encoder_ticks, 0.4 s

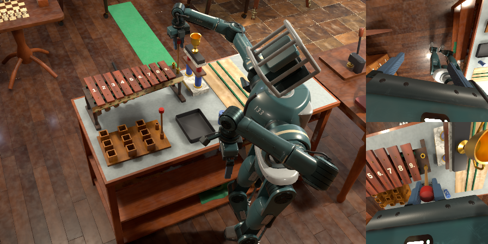R joints 95 83 -79 69 -95 106 54, 378 -624 347, -2 1 -100, -93 -37 1, 26. L joints 3 125 31 117 -43 99 -140, 291 297 509, 0 0 -100, 0 -100 0, 110. Torso joints 492. Base. Camera 532 1145 1577, -8 -70 -71, -100 8 2
3129,2993,1152,2837,965,3259,2660,26,2080,3476,2403,3377,1562,3172,455,110,492,0,0,2048

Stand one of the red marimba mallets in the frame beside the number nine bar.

3133,2984,1154,2826,958,3268,2657,0,2080,3476,2403,3377,1562,3172,455,110,492,0,0,2048
